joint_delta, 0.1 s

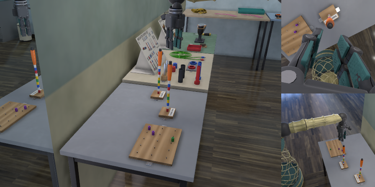R joints 133 25 42 70 -45 -83 56, 885 -229 392, 0 0 -100, -50 -86 0, 32. Torso joints 548. Camera 319 962 744, 48 -76 -43, -84 -54 1

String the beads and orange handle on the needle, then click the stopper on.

R512502499517505500510500
